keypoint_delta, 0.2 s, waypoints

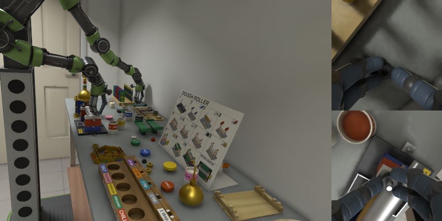R -305 344 1119, 0 100 0, -47 0 -88, 9, tips 0 -13 145, 12 13 147, -12 13 147. L -172 439 1805, 0 100 -1, 47 1 88, 9, tips 0 14 145, 12 -13 147, -12 -12 146. Base. Camera 456, 3 26 96, 100 -10 0

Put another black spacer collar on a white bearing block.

R500500500496500492504500508t500504498i500497499m500496499 L500501499495501492504501509t500495498i500505498m500504499 B500500500
